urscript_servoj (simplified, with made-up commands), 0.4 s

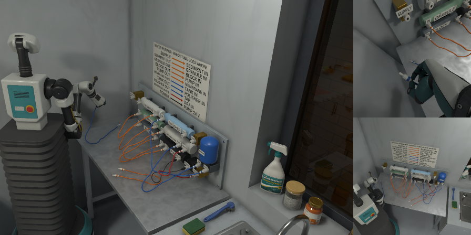R joints 10 2 134 -19 -112 106, 415 -293 1031, 67 27 -69, -10 -89 -44, 0, tips 17 36 106, 19 53 108, 7 45 63, -10 43 56, -22 42 51. Torso joints 397. Base. Camera -1695 -815 1970, 90 -2 -44, 0 -100 5
servoj([0.1677, 0.0340, 2.3409, -0.3234, -1.9570, 1.8579])
rq_move(255)
set_thumb([0.017, 0.036, 0.106])
set_index([0.019, 0.053, 0.108])
set_middle([0.007, 0.045, 0.063])
set_ring([-0.010, 0.043, 0.056])
set_little([-0.022, 0.042, 0.051])
set_torso([0.397])
set_base([0.000, 0.000, 0.0000])

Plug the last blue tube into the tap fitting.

servoj([0.1109, 0.1036, 2.4667, 0.0470, -1.8296, 1.6497])
set_thumb([0.019, 0.047, 0.101])
set_index([0.021, 0.043, 0.102])
set_middle([0.007, 0.044, 0.063])
set_little([-0.021, 0.042, 0.051])
set_base([0.000, 0.000, 0.0005])
